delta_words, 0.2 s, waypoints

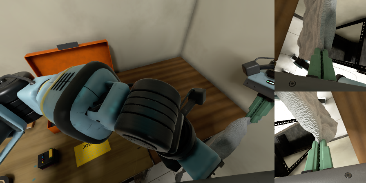R 324 306 173, -11 94 -33, -18 31 94, 2. L 139 305 69, 60 80 -6, 43 -38 -82, 2. Base. Head -6 49. Camera 1308, 0 75 66, 100 0 0

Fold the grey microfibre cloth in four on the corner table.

R down 30 tipaway 2 cw 1 tipleft 1 open 1 L down 30 tipaway 0 open 1 B500500500 E498500
